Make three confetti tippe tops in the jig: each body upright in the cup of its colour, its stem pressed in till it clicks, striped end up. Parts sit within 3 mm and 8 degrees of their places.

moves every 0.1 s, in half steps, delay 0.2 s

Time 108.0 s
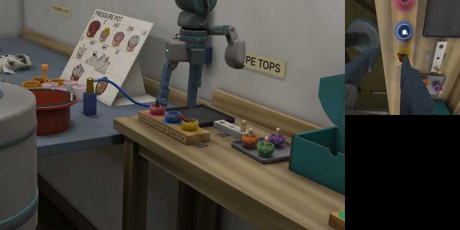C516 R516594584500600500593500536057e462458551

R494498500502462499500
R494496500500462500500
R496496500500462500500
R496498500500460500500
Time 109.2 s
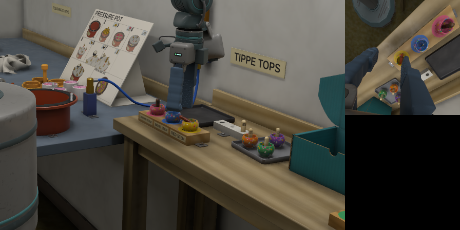C516 R514594585500600500533500594057e461457551

R494498500500462500500
R494498500500462500500
R493500498501462502500
R494500500501462502500
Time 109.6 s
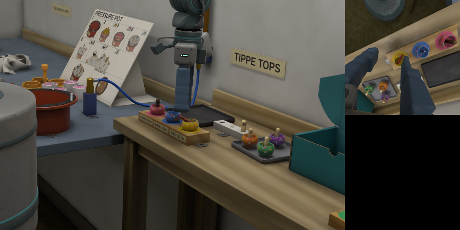C516 R513594585500600500505500600057e461457551

R496500500500462500500
R496500500500460500500
R494500500500460500500
R494500500502462499500
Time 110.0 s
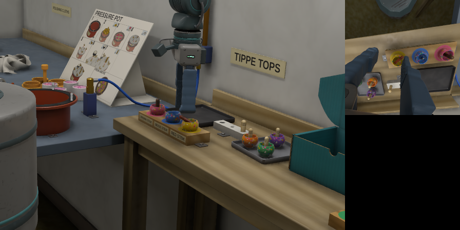C516 R513595585500600500477500597057e461457551

R494500500502462499500
R494500500500462500500
R496500500500462500500
R496500500500462500500
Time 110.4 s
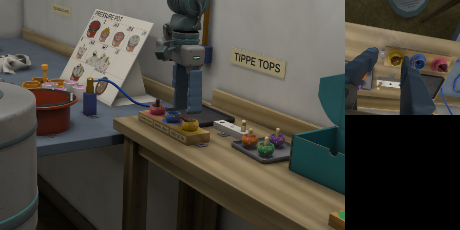C516 R512596585500600500450500587057e461457552

R494500500500462500500
R494500500500460500500
R494500500500460500500
R494500500500462500500
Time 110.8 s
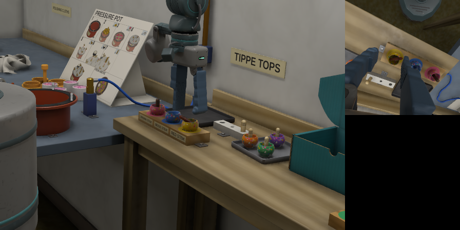C516 R511596585500600500430500572057e461458552

R494500500500462500500
R494500500500462500500
R496498500500468500500
R496498500500474500500
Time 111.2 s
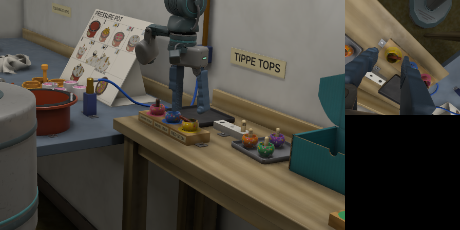C516 R511597585500600500413500549057e461458552

R496498500500486500500
R496498500500494500500
hold
hold
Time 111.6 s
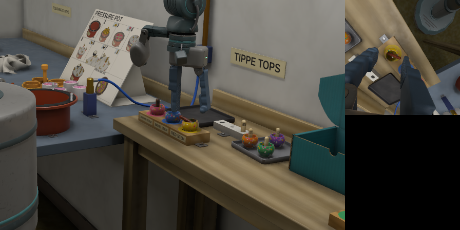C516 R510597585500600500405500531057e461458552

hold
R497510499502496499500
R499522496502490499500
R499530496
R499530498
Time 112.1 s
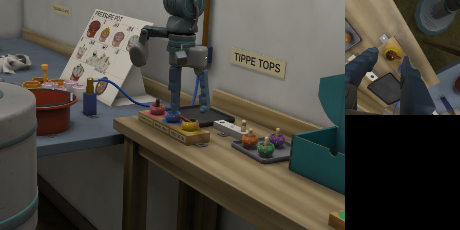C516 R510598585500600500405500530057e461458552

R501522497
R503512497
R504498499
R502492499
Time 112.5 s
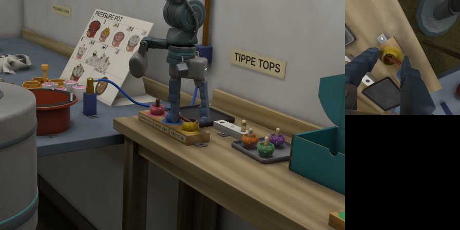C516 R511604585500600500404500526057e465462554

R502488499
R504488499
R504488499
R504490499
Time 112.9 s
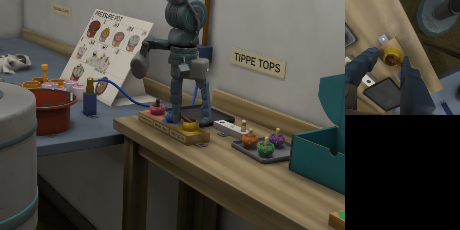C516 R512603585500600500404500527057e465461553

R501490497
R501490497500500500461
R503490497
R504490499
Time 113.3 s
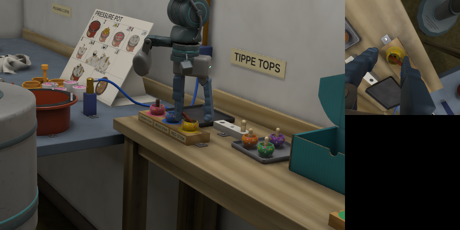C516 R513602584500600500404500527057e464461553

R504490499
R504490499
R506492498
R504494499
